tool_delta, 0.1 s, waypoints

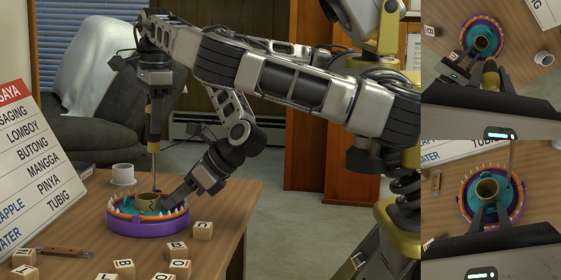R -76 471 1333, -72 68 14, 19 0 98, 26. L -115 326 1386, -3 100 -1, -33 0 95, 32. Base. Camera 522, 0 25 97, 100 -1 0

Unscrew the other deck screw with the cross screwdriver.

R498500501500499499490 L500500502502500467490 B500500500
